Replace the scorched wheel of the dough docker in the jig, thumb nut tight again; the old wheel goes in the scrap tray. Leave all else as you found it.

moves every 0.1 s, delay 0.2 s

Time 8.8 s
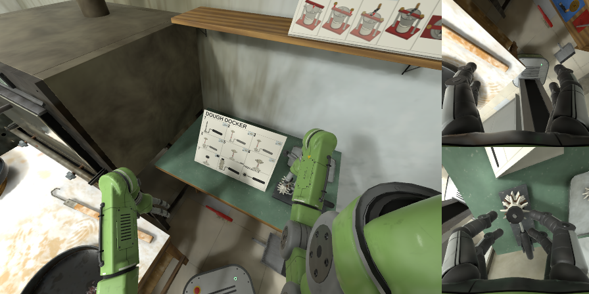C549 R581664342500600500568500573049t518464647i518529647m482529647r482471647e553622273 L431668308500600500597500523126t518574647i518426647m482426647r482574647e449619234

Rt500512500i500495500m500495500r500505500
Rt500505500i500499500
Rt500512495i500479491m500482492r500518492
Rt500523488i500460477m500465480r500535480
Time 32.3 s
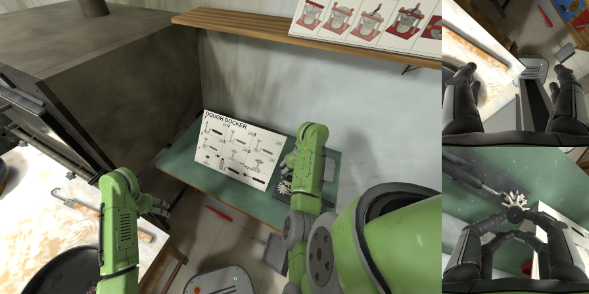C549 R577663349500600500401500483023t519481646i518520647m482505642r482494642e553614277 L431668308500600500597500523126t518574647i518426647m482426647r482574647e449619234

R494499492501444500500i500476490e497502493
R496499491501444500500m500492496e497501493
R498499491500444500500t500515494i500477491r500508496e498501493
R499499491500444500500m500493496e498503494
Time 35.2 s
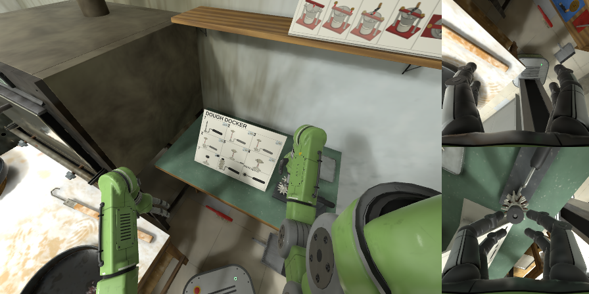C549 R573663345500600500489500401037t518474647i518526647m482525647r482475646e552622275 L431668308500600500597500523126t518574647i518426647m482426647r482574647e449619234

R506499505500557500500r500499500e503499505
R507499504500557500500e503501505
R508500502500557500500e503501503
R508499500500557500500e503500502
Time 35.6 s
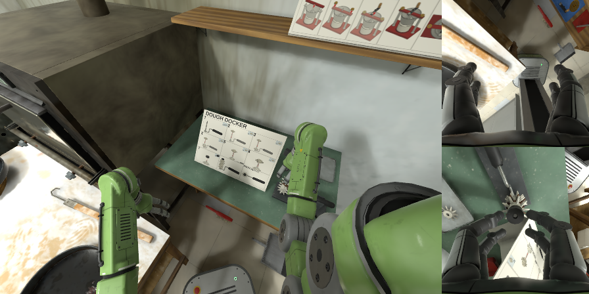C549 R575663348500600500417500444037t518474647i518526647m482526647r482475646e553622278 L431668308500600500597500523126t518574647i518426647m482426647r482574647e449619234

R508499498500557500500e503502501 Le500499500
R508499496500557500500e502501499
R507499495500557500500e502500497
R506499493500556500500e501500496
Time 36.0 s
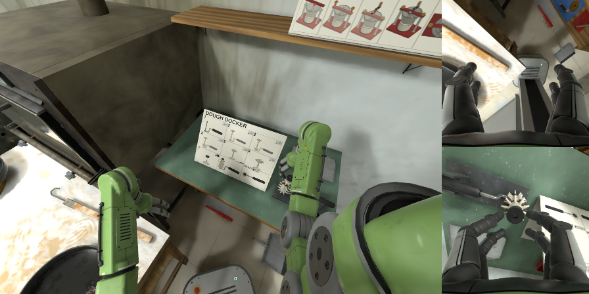C549 R579662349500600500403500526037t518474647i518526647m482526647r482474646e555621279 L431667308500600500597500523126t518574647i518426647m482426647r482574647e449618234

R505500491500557500500e500500494
R503499491500557500500e499500493
R501499491500557500500e499501494
R500499490500557500500e498501493
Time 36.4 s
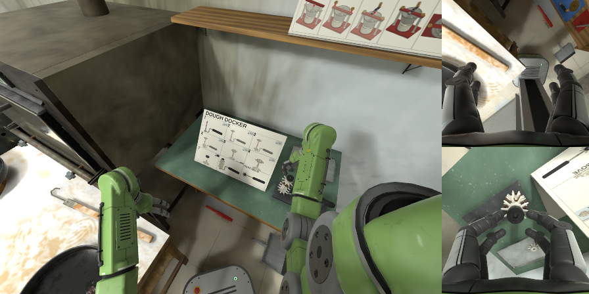C549 R582662346500600500457500590037t518474647i518526647m482526647r482474646e555622277 L431668308500600500597500523126t518574647i518426647m482426647r482574647e449618234

R498500490500557500500e497500493
R496499492500553500500e498502493
R497499495500533500500
R499500498500512501500
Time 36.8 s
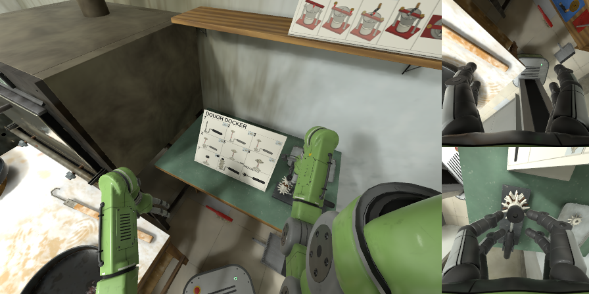C549 R582663343500600500541500591037t518474647i518526647m482526647r482474646e554623274 L431668308500600500597500523126t518574647i518426647m482426647r482574647e449619234

R500500499
hold
Rt500503500i500497500m500497500r500502500
R500499498500499499500t500506500i500494500m500495500r500504500
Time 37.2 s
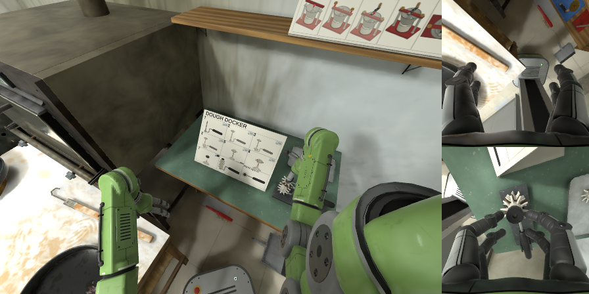C549 R581663342499600500566500575037t518474647i518526647m482526647r482474646e554623274 L431668308500600500597500523126t518574647i518426647m482426647r482574647e449619234

Rr500504500
R499499499500498500500t500506500i500494500m500495500r500504500
R500499500500496500500t500505500i500498500m500495500r500504500
R501500500500494500500t500500499i500499499r500504500
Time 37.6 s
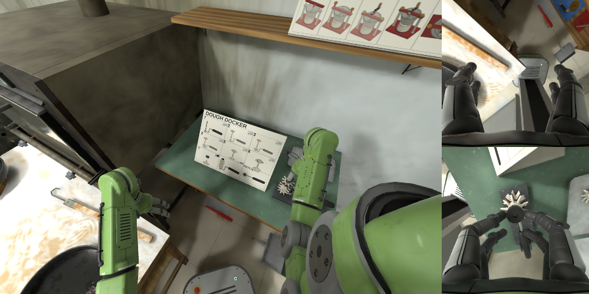C549 R581663342500600500565500576028t518478647i518522647m482522647r482477646e553623273 L431668308500600500597500523126t518574647i518426647m482426647r482574647e449619234

R501500500500491500500t500503499i500496499m500499500r500501500
R501499501500483500500t500512495i500481493m500486494r500514495
R501499503500474500500t500523490i500468485m500473486r500527487
R502499505500461500500t500530485i500459477m500466479r500534480
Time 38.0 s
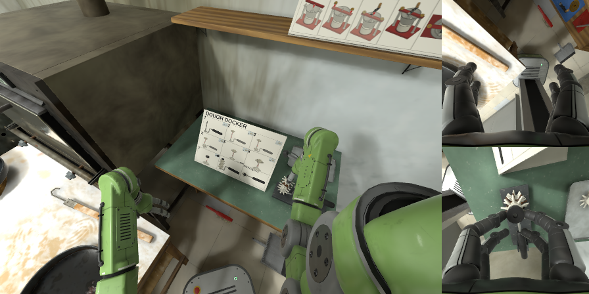C549 R581663342500600500558500581027t518479647i518522647m482518647r482481646e554623274 L431668308500600500597500523126t518574647i518426647m482426647r482574647e449619234

R501499506501450500500t500528486i500462479m500478487r500522487
R499499507501445500500t500526488i500463481m500482490r500519490
R498498508500444499500t500524489i500465483m500484492r500517492
R496498507500443499500t500523490i500467484m500485493r500515492e500487504 Le500501500
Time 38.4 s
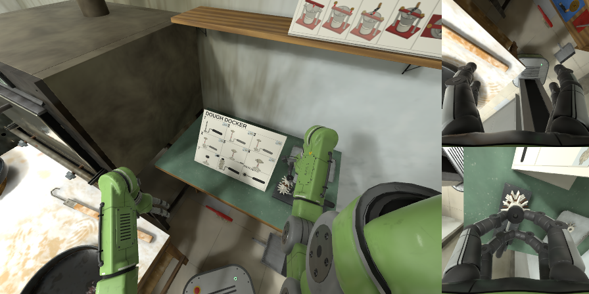C549 R582663344500600500505500600022t518482646i518520646m482504640r482494641e554620275 L431668308500600500597500523126t518574647i518426647m482426647r482574647e449619234

R494498506500443500500t500522490i500468485m500487493r500514493
R493499504500444500500t500521491i500470487m500488494r500512494
R492499503501444500500t500520492i500472488m500490495r500511495
R492498501500444500500t500519493i500473489r500510496e498497499
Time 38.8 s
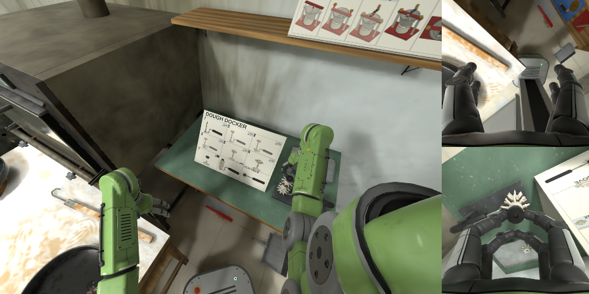C549 R581664348500600500428500570023t518481646i518520646m482504641r482494642e554616277 L431669308500600500597500523126t518574647i518426647m482426647r482574647e449620234

R491498499500443500500t500518493i500474489m500491496r500509496e498501500
R492499498500443500500t500517494i500475490m500493497r500508496e498503498
R492499496500444500500t500515494i500478491m500495498r500505497e497502496
R493499494500444500500t500513495i500480493m500497499r500503498e497501495
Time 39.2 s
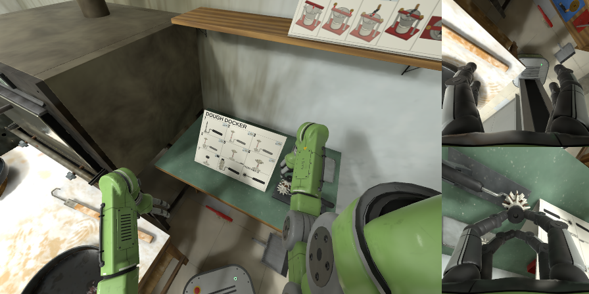C549 R577663349500600500400500491023t518482647i518521647m482504641r482493642e553614277 L431669308500600500597500523126t518574647i518426647m482426647r482574647e449620234

R494499493500444500500t500512496i500482494m500499500r500501500e497502494
R495499492500443500500t500511496i500484494m500501500r500501500e498502494
R497499491500443500500t500510496i500484495m500501500r500499500e498501493
R499499490500444500500i500485495m500502500r500499500e498501493
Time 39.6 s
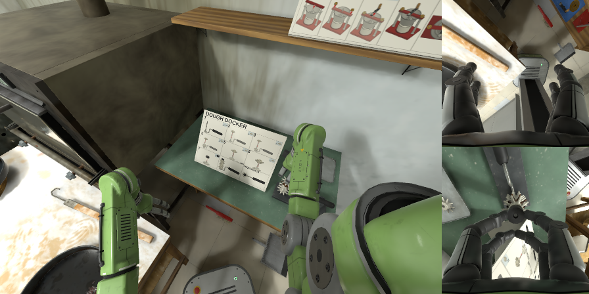C549 R574663347500600500441500420024t518481647i518521647m482505642r482492642e552615274 L431668308500600500597500523126t518574647i518426647m482426647r482574647e449619234

R501499490500444500500t500510497i500486496m500501501e498502493
R502499490500444500500t500512496i500483494m500498499r500502499e499502494
R504499491500443499500t500514495i500480493m500495498r500505498e499501495
R506500492500443499500e500501497
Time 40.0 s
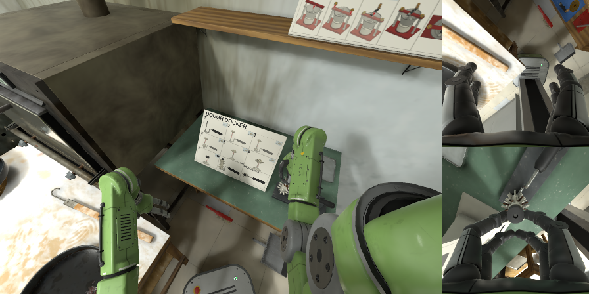C549 R573663344500600501521501402024t518481647i518521647m482507642r482491643e551615271 L431668308500600500597500523126t518574647i518426647m482426647r482574647e449619234

R507500494500444500500t500513495i500482493m500498499r500502499e501500498
R508499495499444500500t500512496i500483494m500499500r500501500e501498500
R508498497500447499500t500511496i500485495m500501500r500499500e501498501
R505491498500467500500
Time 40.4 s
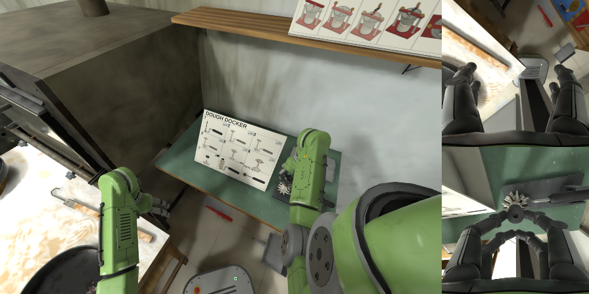C549 R576662341500600501588500452024t518481647i518521647m482506642r482492642e551616269 L431668308500600500597500523126t518574647i518426647m482426647r482574647e449619234

R502484499t500510496i500486495m500501500r500499500
R506483503500505500500t500511496i500485495
R513487508500515500500t500512495i500482493m500497499r500503499
R519494514500523500500t500514495i500480493m500495498r500505498
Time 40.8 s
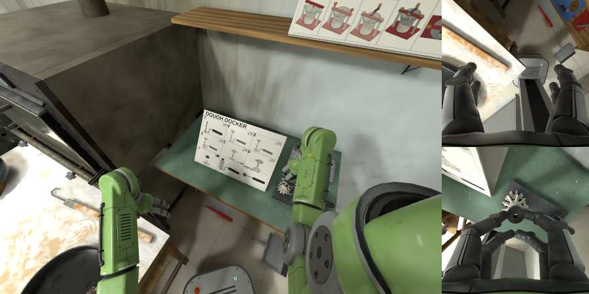C549 R578659340500600500600500501024t518481647i518521647m482507642r482491642e551613270 L431668308500600500597500523126t518574647i518426647m482426647r482574647e449619234

R523502517500530500500t500515495i500479492m500495498r500506498
R520510516500534500500r500504498
R515516514501535499500t500513495i500481493m500497499r500503499
R511521511501534499500t500512496i500483494m500499500r500501500
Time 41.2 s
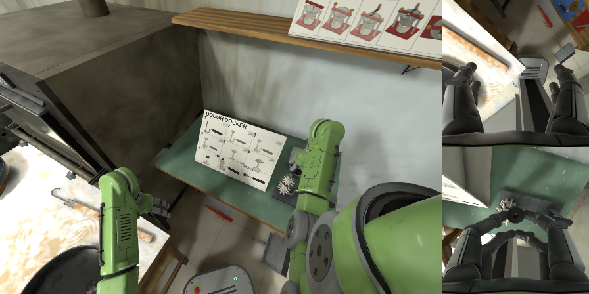C549 R586657346500600500595500469024t518481647i518521647m482506642r482493642e556613278 L431668308500600500597500523126t518574647i518426647m482426647r482574647e449619234

R508523510501534499500t500510496i501485495m500501501r500498501
R507524510501535499500t500509497i501487496m500502501r500497501
R507525511501535500500t500508497i501488496m500503501r500496501
R508525512501534500500i501489497m500503501
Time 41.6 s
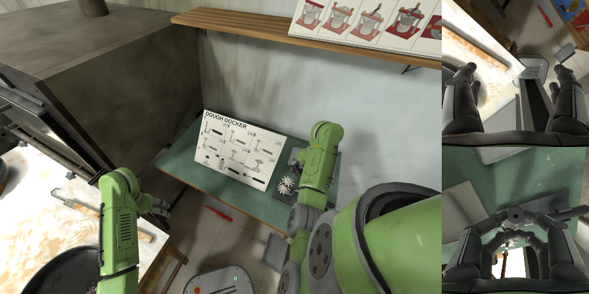C549 R591666352500600499567500426024t518481647i518521647m482506642r482492643e559619283 L431668308500600500597500523126t518574647i518426647m482426647r482574647e449619234

R509525512501534499500i501488496r500499500
R510524511501534499500t500512496i501484495m500497499r500504499
R510525511501534500500t500513495i501481493m500494497r500507498
R509527510501531500500t500514495i501480493m500493497r500507498
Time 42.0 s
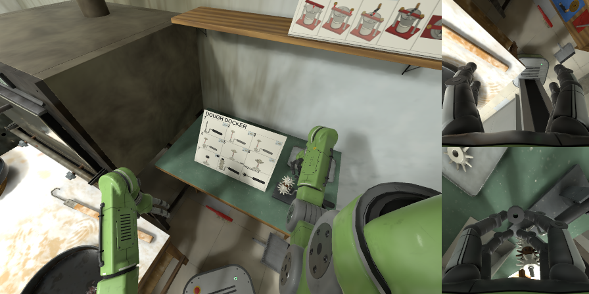C549 R595677357500600499521499402024t518481647i518521647m482509644r482489643e562624289 L431668308500600500597500523126t518574647i518426647m482426647r482574647e449619234

R508528509501527499500t500513496i501482494m500497499r500503499
R505526505501518499500t500511496i501484494m500499500r500499500
R502522502502509499500t500509497i501486496m500502501r500498501
R500516500t500508497i501488496m500504501r500496501
